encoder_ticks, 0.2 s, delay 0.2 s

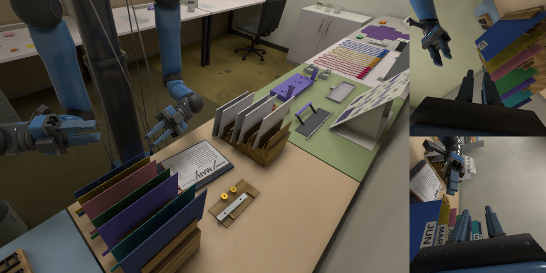R joints 52 -3 127 101 -106 35, 385 -267 270, 54 84 1, -1 0 100, 32. L joints -23 -4 114 73 -58 -21, 430 -129 187, 23 -97 -5, 71 20 -68, 20. Torso joints 675. Base. Camera 869 -364 656, -50 53 -68, 70 72 5
2644,2010,3492,3201,844,2446,32,1785,2008,3340,2876,1394,1808,20,675,0,0,2048

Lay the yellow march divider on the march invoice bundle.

2642,2009,3493,3200,844,2446,32,1815,2072,3298,2871,1281,1637,20,675,0,0,2048
